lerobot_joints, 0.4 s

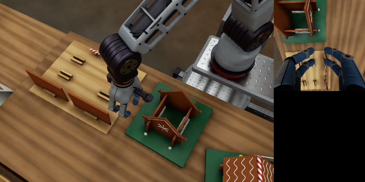R joints 28 19 107 1 55 -26, 737 -230 170, 0 1 -100, 100 -3 0, 26, tips 18 -21 146, 18 21 146, -18 20 146, -18 -21 146. Torso joints 384. Base. Camera 1021 -18 878, -42 -26 -87, -50 87 -1
{"j1.pos": 27.6, "j2.pos": 18.6, "j3.pos": 106.8, "j4.pos": 0.6, "j5.pos": 54.8, "j6.pos": -26.1, "grip.pos": 20, "thumb_x.pos": 18.3, "thumb_y.pos": -20.9, "thumb_z.pos": 146.0, "index_x.pos": 18.4, "index_y.pos": 20.8, "index_z.pos": 146.2, "middle_x.pos": -18.4, "middle_y.pos": 20.5, "middle_z.pos": 145.9, "ring_x.pos": -18.4, "ring_y.pos": -20.8, "ring_z.pos": 146.4, "t1.pos": 384.2, "forward.pos": 0.0, "left.pos": 0.0, "turn_left.pos": 0.0}

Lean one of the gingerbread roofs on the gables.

{"j1.pos": 35.4, "j2.pos": 29.4, "j3.pos": 94.4, "j4.pos": 0.2, "j5.pos": 56.3, "j6.pos": -34.9, "grip.pos": 21, "thumb_x.pos": 18.3, "thumb_y.pos": -20.8, "thumb_z.pos": 145.9, "index_x.pos": 18.4, "index_y.pos": 21.3, "index_z.pos": 146.2, "middle_x.pos": -18.4, "middle_y.pos": 20.5, "middle_z.pos": 145.9, "ring_x.pos": -18.4, "ring_y.pos": -20.9, "ring_z.pos": 146.3, "t1.pos": 384.2, "forward.pos": 0.0, "left.pos": 0.2, "turn_left.pos": 0.0}
